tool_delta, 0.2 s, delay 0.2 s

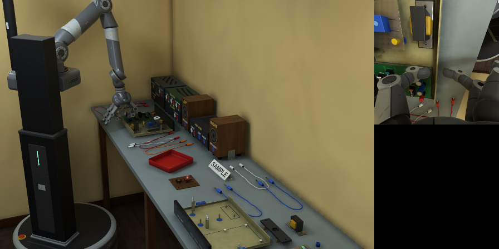R -371 1003 2694, 10 99 4, -92 11 -38, 26, tips 0 -26 158, 30 124 157, 0 23 160, -30 125 157. Base. Camera 1860, 0 36 93, 100 0 0

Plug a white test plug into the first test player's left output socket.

R501505531500500501501t500500501i500500500m500500500r500500501 B500500500
